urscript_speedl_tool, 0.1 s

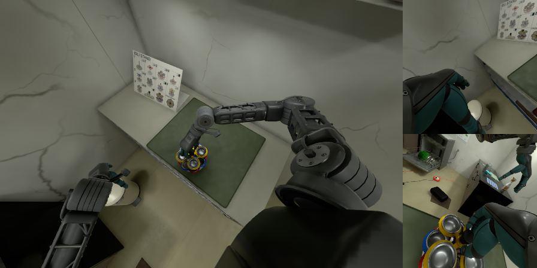R -52 659 237, 1 100 1, -75 1 -66, 36, tips 15 21 124, 24 73 126, 7 72 125, -10 40 66. L -346 567 96, 0 100 0, 76 0 -64, 96, tips 15 12 123, 21 -106 124, 4 -106 125, -13 -107 122. Base. Camera 1673, 0 89 45, 100 0 0

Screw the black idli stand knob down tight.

speedl(in_tool([0.002, 0.002, 0.004, 0.01, -0.05, -2.12]), a=5) # right
rq_move(159) # right
set_thumb([0.000, 0.000, 0.000]) # right
set_index([0.000, 0.000, 0.000]) # right
set_middle([0.000, 0.000, 0.000]) # right
set_ring([0.000, 0.000, 0.000]) # right
speedl(in_tool([0.000, 0.000, 0.000, 0.00, 0.00, 0.00]), a=5) # left
rq_move(0) # left
set_thumb([0.000, 0.000, 0.000]) # left
set_index([0.000, 0.000, 0.000]) # left
set_middle([0.000, 0.000, 0.000]) # left
set_ring([0.000, 0.000, 0.000]) # left
set_base([0.000, 0.000, 0.00])
